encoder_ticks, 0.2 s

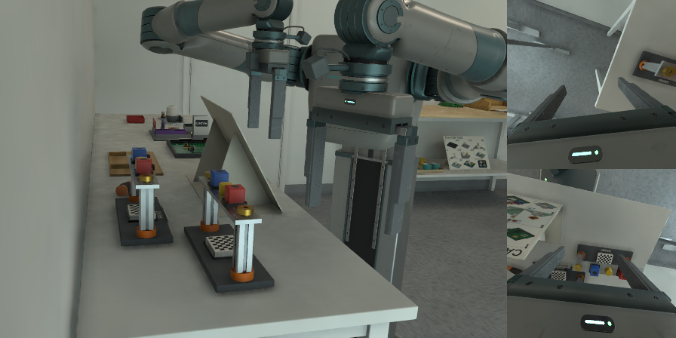R joints 100 21 -80 111 -77 99 -51, 502 -31 257, 1 0 -100, 59 80 1, 128. L joints 95 29 -83 56 -92 100 14, 772 301 213, 0 0 -100, -23 -97 0, 128. Torso joints 681. Base. Camera 1401 563 427, -80 -55 -24, -57 82 5
3189,2288,1142,3313,1174,3179,1462,128,3133,2382,1099,2689,1006,3189,2206,128,681,0,0,2048

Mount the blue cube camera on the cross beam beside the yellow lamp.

3185,2286,1141,3319,1175,3175,1470,128,3133,2382,1099,2690,1006,3189,2206,128,681,0,0,2048
